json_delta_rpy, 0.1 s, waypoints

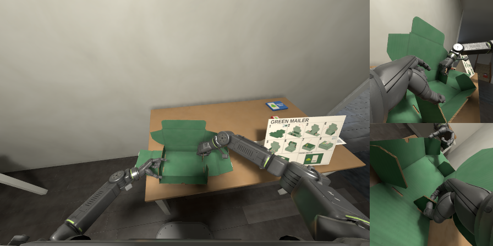R 487 -102 48, 9 0 -100, 0 100 0, 0, tips 16 29 89, 16 41 91, 6 38 52, -9 36 47, -18 35 43. L 386 112 97, -4 -91 -40, -84 25 -49, 49, tips 13 3 104, 12 -81 104, 5 -36 63, -8 -34 55, -18 -33 50. Base. Head 0 47. Camera 128 0 710, 68 0 -73, 0 -100 0

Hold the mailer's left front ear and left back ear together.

{"right": {"position": {"x": 1.2, "y": -1.0, "z": -8.9}, "rotation": {"roll": -0.1, "pitch": 0.1, "yaw": 0.3}, "thumb": {"thumb_x": 2.0, "thumb_y": 21.5, "thumb_z": -12.7}, "index": {"index_x": 4.0, "index_y": -18.0, "index_z": -14.2}, "middle": {"middle_x": 0.0, "middle_y": 0.0, "middle_z": -0.1}, "ring": {"ring_x": -0.2, "ring_y": 0.2, "ring_z": -0.3}, "little": {"little_x": 0.6, "little_y": -0.8, "little_z": 0.6}}, "left": {"position": {"x": 12.4, "y": 0.2, "z": -1.0}, "rotation": {"roll": -0.4, "pitch": 4.0, "yaw": 0.8}, "grip": 0.60, "thumb": {"thumb_x": -0.5, "thumb_y": -0.2, "thumb_z": 0.0}, "index": {"index_x": 0.0, "index_y": -0.2, "index_z": 0.0}, "middle": {"middle_x": 0.0, "middle_y": -0.2, "middle_z": -0.7}, "little": {"little_x": 0.1, "little_y": 0.0, "little_z": 0.1}}, "base": {"forward": 0.1, "left": 0.1, "turn_left": 0.0}}
